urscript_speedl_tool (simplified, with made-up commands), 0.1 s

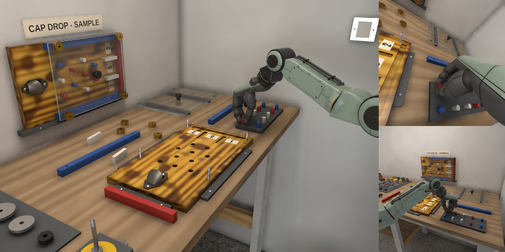R 200 419 1073, 0 100 0, -54 0 84, 4, tips 19 46 149, 31 70 150, 8 66 150, -14 48 79. Base. Camera 455, 0 39 92, 100 0 0

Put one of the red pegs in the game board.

speedl(in_tool([0.010, -0.007, -0.101, 0.00, 0.00, 0.00]), a=5)
rq_move(255)
set_thumb([0.000, 0.000, 0.000])
set_index([-0.006, -0.013, -0.001])
set_middle([0.000, 0.000, 0.000])
set_ring([0.000, 0.000, -0.010])
set_base([0.000, 0.000, 0.00])
